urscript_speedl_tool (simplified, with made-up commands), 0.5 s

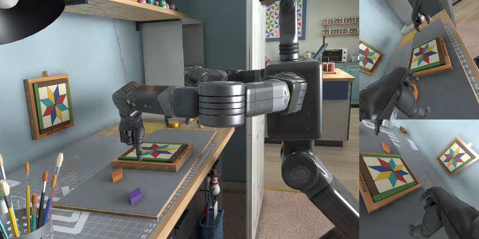R -24 320 1374, -1 100 0, -98 -1 -20, 47, tips 15 4 123, 15 89 124, 7 44 74, -10 40 66, -22 39 60. L -144 324 981, 0 100 0, 16 0 -99, 47, tips 15 -5 124, 15 -90 124, 6 -43 74, -10 -40 66, -21 -39 60. Base. Camera 1302, -1 22 98, 100 4 0

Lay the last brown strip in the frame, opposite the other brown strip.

right: speedl(in_tool([-0.029, -0.006, 0.004, 0.00, 0.00, -0.07]), a=5)
right: rq_move(129)
right: set_thumb([0.000, 0.000, 0.000])
right: set_index([0.000, 0.000, 0.000])
right: set_middle([0.000, 0.000, 0.000])
right: set_ring([0.000, 0.000, 0.000])
right: set_little([0.000, 0.000, 0.000])
left: speedl(in_tool([0.000, 0.000, 0.000, 0.00, 0.00, 0.00]), a=5)
left: rq_move(131)
left: set_thumb([0.000, 0.000, 0.000])
left: set_index([0.000, 0.000, 0.000])
left: set_middle([0.000, 0.000, 0.000])
left: set_ring([0.000, 0.000, 0.000])
left: set_little([0.000, 0.000, 0.000])
set_base([0.000, 0.000, 0.000])
